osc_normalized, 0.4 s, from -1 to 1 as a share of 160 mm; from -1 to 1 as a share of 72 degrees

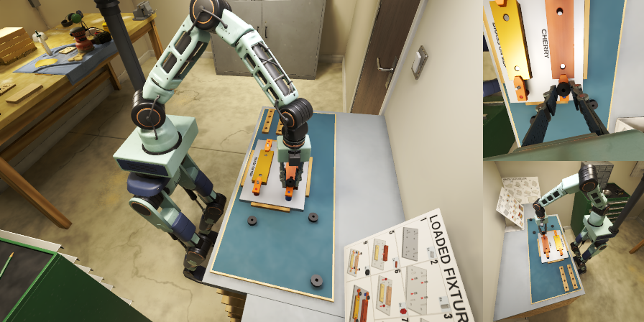R 516 -34 94, 0 1 -100, 98 21 0, 30. Base. Camera 549 -608 786, -23 66 -72, 96 25 -8

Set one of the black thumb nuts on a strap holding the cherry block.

[0.002, -0.005, -0.001, -0.002, -0.002, -0.678, 0.64, 0.000, 0.000, 0.000]
